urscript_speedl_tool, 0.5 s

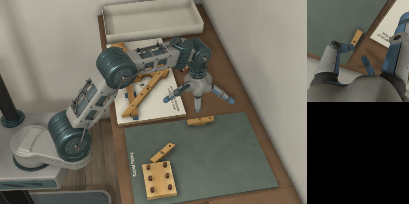R 155 1000 925, 9 99 4, 11 -5 99, 34, tips 0 -27 158, 124 0 138, 0 27 158, -124 0 139. Base. Camera 1115, -1 73 68, 100 2 0

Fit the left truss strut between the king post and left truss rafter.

speedl(in_tool([-0.021, -0.018, 0.075, 0.09, 0.31, -0.50]), a=5)
rq_move(201)
set_thumb([0.000, 0.000, 0.000])
set_index([0.000, 0.000, 0.000])
set_middle([0.000, 0.000, 0.000])
set_ring([0.000, 0.000, 0.000])
set_base([0.000, 0.000, 0.000])
